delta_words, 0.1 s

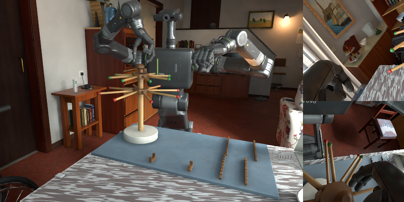R -49 57 1057, -24 97 -9, 90 26 36, 46, tips 15 16 124, 24 78 125, 7 77 125, -10 40 66, -22 39 59. L 194 93 882, -37 91 -21, 79 42 44, 7, tips 17 -31 106, 18 -63 108, 7 -43 74, -10 -40 66, -21 -39 60. Base. Camera 476, 0 24 97, 100 -1 0

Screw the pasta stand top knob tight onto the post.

R left 1 down 18 tipaway 0 close 9t501508500i500497500m499496499r500500498l501500498 L right 0 close 1t500500500i500501500m500500500l500500499 B500500500
